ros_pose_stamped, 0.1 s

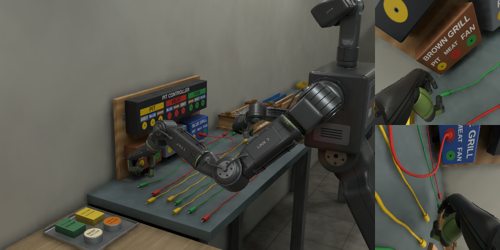R 524 -366 39, 0 -70 -71, 100 0 1, 9, tips 17 30 106, 18 64 107, 6 44 74, -10 40 66, -21 39 59. L 623 290 38, 1 8 -100, -100 3 -1, 8, tips 18 -30 107, 18 -64 108, 6 -43 74, -9 -40 66, -21 -39 60. Base. Camera -276 1438 653, 50 -82 -28, -85 -52 0
right_pose: {position: {x: 0.5239, y: -0.3664, z: 0.0393}, orientation: {x: 0.656, y: 0.653, z: -0.266, w: 0.270}}
right_gripper: {position: 0.0088}
right_thumb: {thumb_x: 0.0173, thumb_y: 0.0301, thumb_z: 0.1064}
right_index: {index_x: 0.0176, index_y: 0.0643, index_z: 0.1074}
right_middle: {middle_x: 0.0064, middle_y: 0.0435, middle_z: 0.0742}
right_ring: {ring_x: -0.0095, ring_y: 0.0405, ring_z: 0.0657}
right_little: {little_x: -0.0209, little_y: 0.0395, little_z: 0.0592}
left_pose: {position: {x: 0.6232, y: 0.2899, z: 0.0385}, orientation: {x: -0.696, y: 0.717, z: 0.026, w: 0.031}}
left_gripper: {position: 0.0085}
left_thumb: {thumb_x: 0.0178, thumb_y: -0.0302, thumb_z: 0.1066}
left_index: {index_x: 0.0177, index_y: -0.0640, index_z: 0.1079}
left_middle: {middle_x: 0.0061, middle_y: -0.0433, middle_z: 0.0740}
left_ring: {ring_x: -0.0095, ring_y: -0.0403, ring_z: 0.0664}
left_little: {little_x: -0.0212, little_y: -0.0390, little_z: 0.0595}
base: {forward: 0.0000, left: 0.0000, turn_left: 0.000}

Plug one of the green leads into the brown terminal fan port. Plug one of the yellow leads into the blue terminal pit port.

right_pose: {position: {x: 0.5239, y: -0.3664, z: 0.0373}, orientation: {x: 0.664, y: 0.645, z: -0.269, w: 0.266}}
right_gripper: {position: 0.0087}
right_thumb: {thumb_x: 0.0173, thumb_y: 0.0299, thumb_z: 0.1063}
right_index: {index_x: 0.0172, index_y: 0.0647, index_z: 0.1074}
right_middle: {middle_x: 0.0063, middle_y: 0.0436, middle_z: 0.0744}
right_ring: {ring_x: -0.0095, ring_y: 0.0398, ring_z: 0.0655}
right_little: {little_x: -0.0212, little_y: 0.0391, little_z: 0.0593}
left_pose: {position: {x: 0.6251, y: 0.2909, z: 0.0328}, orientation: {x: -0.695, y: 0.718, z: 0.026, w: 0.037}}
left_gripper: {position: 0.0086}
left_thumb: {thumb_x: 0.0173, thumb_y: -0.0302, thumb_z: 0.1071}
left_index: {index_x: 0.0174, index_y: -0.0645, index_z: 0.1080}
left_middle: {middle_x: 0.0063, middle_y: -0.0435, middle_z: 0.0742}
left_ring: {ring_x: -0.0095, ring_y: -0.0403, ring_z: 0.0665}
left_little: {little_x: -0.0207, little_y: -0.0394, little_z: 0.0593}
